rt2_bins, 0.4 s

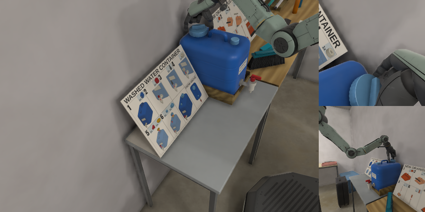R 772 -7 298, 11 -14 -98, 79 61 0, 65, tips 19 -1 149, 19 114 150, 8 53 85, -13 48 77. Camera -21 787 935, 59 -38 -71, -62 -77 -10

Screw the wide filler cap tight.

0 127 128 128 109 113 190 111 128 128 128 128 128 128 128 127 130 128 128 129
